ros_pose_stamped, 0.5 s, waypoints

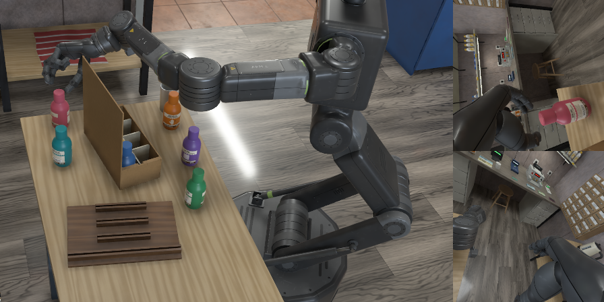R 517 -32 382, 0 0 -100, 100 0 0, 96, tips 15 -12 123, 21 106 124, 4 106 125, -13 107 122, -28 104 102. L 701 232 138, 26 72 -64, -94 34 0, 42, tips 15 -18 125, 23 -75 125, 6 -75 125, -10 -41 66, -21 -39 60. Base. Camera 238 1414 1117, 1 -73 -68, -98 -14 14
right_pose: {position: {x: 0.5168, y: -0.0317, z: 0.3822}, orientation: {x: 0.707, y: 0.707, z: -0.002, w: 0.001}}
right_gripper: {position: 0.0960}
right_thumb: {thumb_x: 0.0149, thumb_y: -0.0120, thumb_z: 0.1231}
right_index: {index_x: 0.0211, index_y: 0.1056, index_z: 0.1242}
right_middle: {middle_x: 0.0039, middle_y: 0.1063, middle_z: 0.1253}
right_ring: {ring_x: -0.0125, ring_y: 0.1067, ring_z: 0.1216}
right_little: {little_x: -0.0282, little_y: 0.1044, little_z: 0.1022}
left_pose: {position: {x: 0.7015, y: 0.2323, z: 0.1382}, orientation: {x: -0.521, y: 0.742, z: 0.243, w: 0.345}}
left_gripper: {position: 0.0423}
left_thumb: {thumb_x: 0.0150, thumb_y: -0.0177, thumb_z: 0.1247}
left_index: {index_x: 0.0235, index_y: -0.0750, index_z: 0.1251}
left_middle: {middle_x: 0.0059, middle_y: -0.0751, middle_z: 0.1253}
left_ring: {ring_x: -0.0097, ring_y: -0.0407, ring_z: 0.0662}
left_little: {little_x: -0.0211, little_y: -0.0388, little_z: 0.0596}
base: {forward: 0.0000, left: 0.0000, turn_left: 0.000}

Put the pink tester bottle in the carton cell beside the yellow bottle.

right_pose: {position: {x: 0.5174, y: -0.0316, z: 0.3817}, orientation: {x: 0.707, y: 0.707, z: -0.001, w: 0.000}}
left_pose: {position: {x: 0.7035, y: 0.2326, z: 0.1062}, orientation: {x: -0.518, y: 0.743, z: 0.244, w: 0.347}}
left_gripper: {position: 0.0257}
left_thumb: {thumb_x: 0.0151, thumb_y: -0.0276, thumb_z: 0.1247}
left_index: {index_x: 0.0234, index_y: -0.0677, index_z: 0.1251}
left_middle: {middle_x: 0.0058, middle_y: -0.0659, middle_z: 0.1253}
left_little: {little_x: -0.0209, little_y: -0.0387, little_z: 0.0596}
base: {forward: 0.0001, left: 0.0002, turn_left: 0.000}
